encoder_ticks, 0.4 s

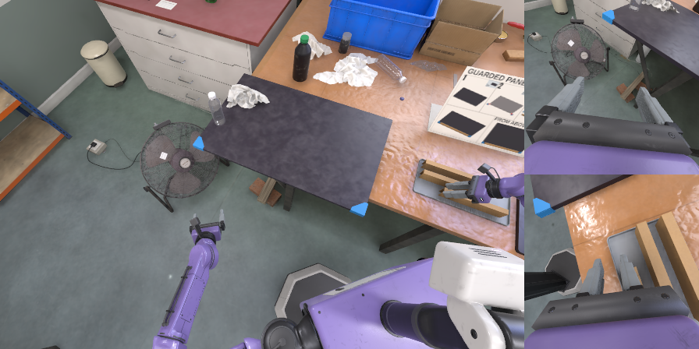R joints 80 129 86 110 108 73 -89, 300 -543 919, 44 40 -80, 60 -80 -6, 31. L joints 76 98 82 126 25 27 49, 518 377 906, 82 -14 -56, -16 -99 0, 94. Torso joints 722. Base. Camera 178 235 1823, 43 -11 -90, -32 -95 -4
2956,3521,3024,3303,3275,2882,1030,31,2916,3159,2977,3479,2329,2359,2603,94,722,0,0,2048

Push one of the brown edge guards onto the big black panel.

2972,3456,2962,2967,3351,3124,581,31,2916,3161,2982,3480,2341,2362,2591,94,719,0,0,2048
